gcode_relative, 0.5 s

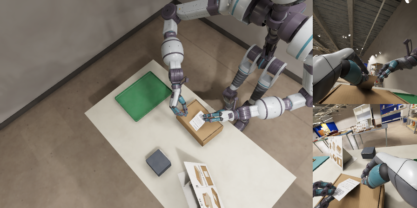R 620 -96 929, -8 71 -70, 100 5 -7, 0, tips 21 52 153, 30 67 155, 6 64 154. L 544 16 931, 66 -70 -27, -59 -26 -77, 0, tips 22 -50 153, 30 -67 154, 6 -67 154. Base. Camera 1093 352 2291, -25 -41 -88, -74 67 -10

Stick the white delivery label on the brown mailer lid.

T2 G91 G1 X-12.3 Y0.6 Z-20.1
